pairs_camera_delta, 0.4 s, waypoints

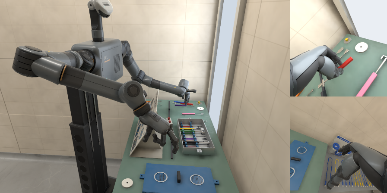R 54 173 750, 1 91 41, 89 17 -41, 96, tips 17 -13 122, 29 106 123, 6 107 125, -13 40 66. L 343 52 1705, 1 92 40, -35 38 -86, 7, tips 17 -34 123, 25 -59 124, 6 -57 124, -13 -42 57. Base. Camera 810, -1 -91 -40

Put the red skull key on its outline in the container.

R: position x=-2 y=+0 z=+0 rotation rx=-0.2 ry=-0.2 rz=-0.1 thumb thumb_x=+0 thumb_y=+0 thumb_z=+0 index index_x=+0 index_y=+0 index_z=+0 middle middle_x=+0 middle_y=+0 middle_z=+0 ring ring_x=+0 ring_y=+0 ring_z=+0 | L: position x=-12 y=-1 z=-45 rotation rx=-2.0 ry=+27.5 rz=+13.8 grip=-7 thumb thumb_x=+2 thumb_y=-16 thumb_z=-5 index index_x=-1 index_y=+8 index_z=-3 middle middle_x=+0 middle_y=+9 middle_z=-4 ring ring_x=+0 ring_y=+1 ring_z=+1 | base forward=+0 left=+0 turn_left=+0.0
